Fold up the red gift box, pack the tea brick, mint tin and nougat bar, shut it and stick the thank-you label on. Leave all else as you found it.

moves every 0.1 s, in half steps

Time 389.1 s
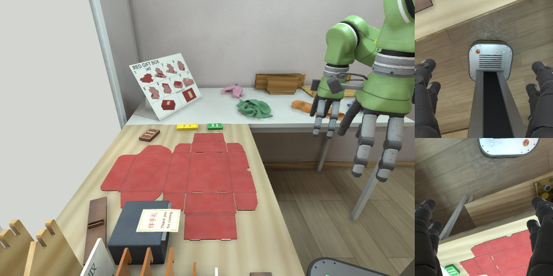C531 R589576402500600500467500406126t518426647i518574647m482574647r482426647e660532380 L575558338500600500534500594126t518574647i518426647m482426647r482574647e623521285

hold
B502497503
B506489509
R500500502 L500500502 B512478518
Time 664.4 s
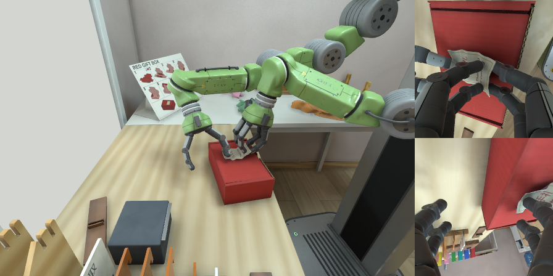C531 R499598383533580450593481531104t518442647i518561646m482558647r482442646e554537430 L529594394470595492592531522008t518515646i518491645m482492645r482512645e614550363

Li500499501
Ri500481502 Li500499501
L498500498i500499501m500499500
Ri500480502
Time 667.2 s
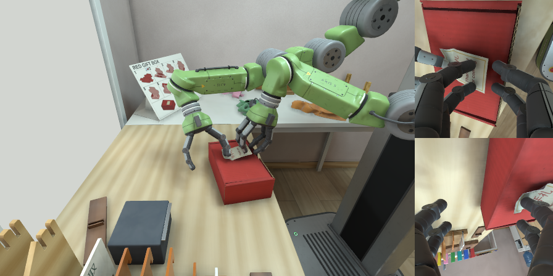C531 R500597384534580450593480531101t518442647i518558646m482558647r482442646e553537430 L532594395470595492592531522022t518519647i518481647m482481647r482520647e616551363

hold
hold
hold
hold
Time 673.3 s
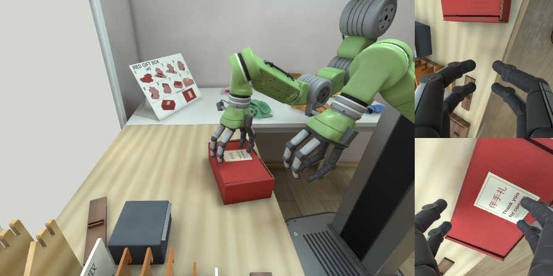C531 R517592386492599494580511559101t518442647i518558647m482558647r482442646e587556423 L552578346459591491589542519022t518519647i518481647m482481647r482520647e648554347

L504498503
R502498500
R502498500 L504498503
hold
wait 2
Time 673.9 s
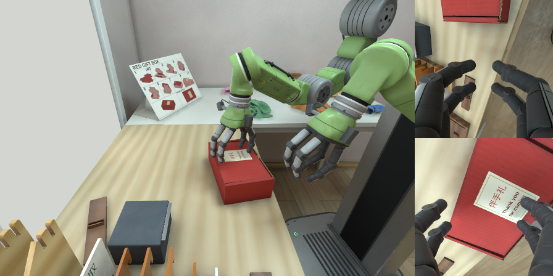C531 R517592386491599494580511559101t518442647i518558647m482558647r482442646e587556423 L552578346459591491589542519022t518519647i518481647m482481647r482520647e648554347

R502486502500504500500 Lt500505500i500495500m500495500r500505500
R501474508500508500500 Lt500511500i500489500m500489500r500510500
R500462524500514502500 Lt500515500i500485500m500485500r500515500
R498456544500518502500 Lt500514500i500485500m500485500r500514500
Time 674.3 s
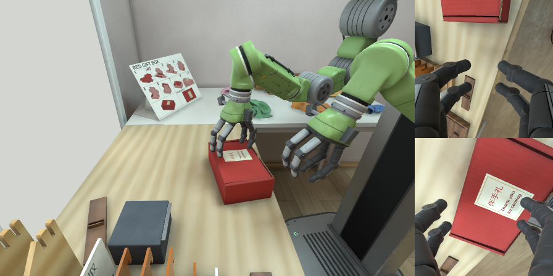C531 R517588387491599494582511556101t518442647i518558647m482558647r482442646e587554424 L552578346459591491589542519036t518526647i518474647m482474647r482526647e648554347

R500460569500520502500e515468531 Lr500510500
R501466589500520502500 Le498500500
R503472598499520504500
R503476602499520504500
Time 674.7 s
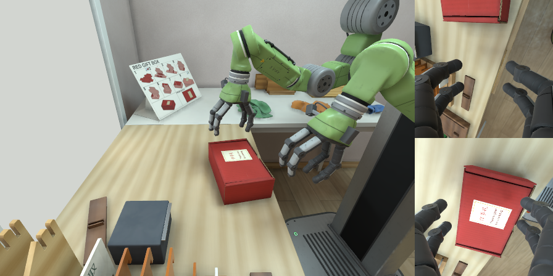C531 R517580406487599495590513541101t518442647i518558647m482558647r482442646e591550432 L553578346459591491589542519059t518537647i518462647m482462647r482538647e648554347

R501472602499520504500
R503474602500520502500
R502476596500520502500
R503478588499518504500
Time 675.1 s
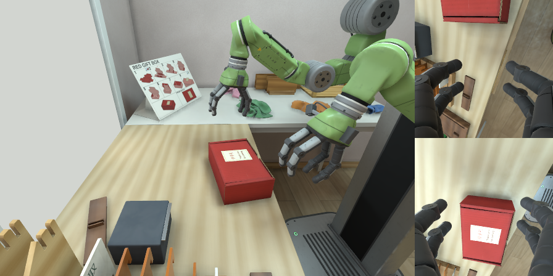C531 R517574427484599496595516527101t518442647i518558647m482558647r482442646e594548440 L552578346459591491589542519060t518537647i518462647m482462647r482538647e648554347

R503482567500514502500
R503488543500508502500
R503494521502504500500
hold
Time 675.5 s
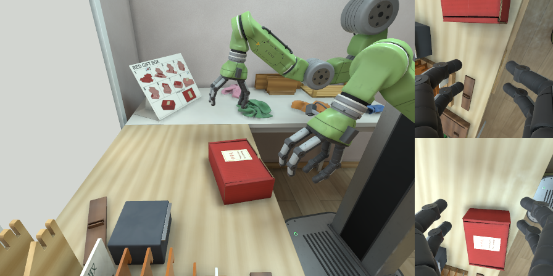C531 R517571438482598496596518520101t518442647i518558647m482558647r482442646e595547443 L553578346459591491589542519060t518537647i518462647m482462647r482538647e648554347

hold
hold
hold
hold
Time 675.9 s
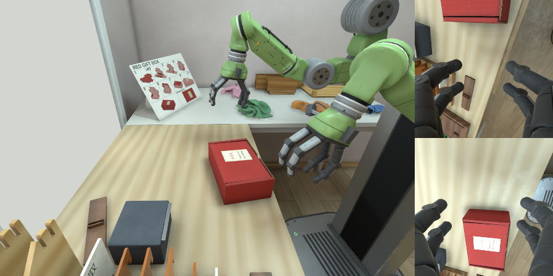C531 R517571438483598497596517520101t518442647i518558647m482558647r482442646e595547443 L552578346459591491589542519060t518537647i518462647m482462647r482538647e648554347

hold
hold
hold
hold
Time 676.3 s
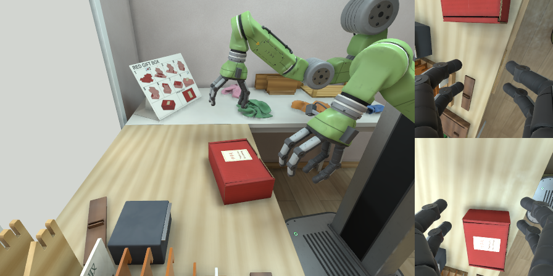C531 R517571438483598497596517520101t518442647i518558647m482558647r482442646e595547443 L552578346459591491589542519060t518537647i518462647m482462647r482538647e648554347

hold
hold
hold
hold
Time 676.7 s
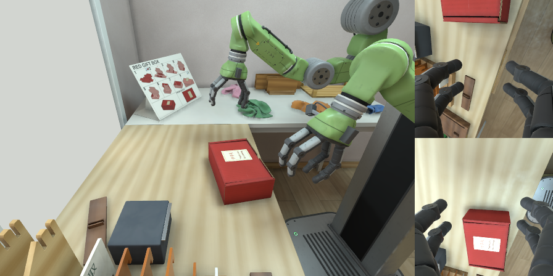C531 R517571438483598497596517520101t518442647i518558647m482558647r482442646e595547443 L552578346459591491589542519060t518537647i518462647m482462647r482538647e648554347

done
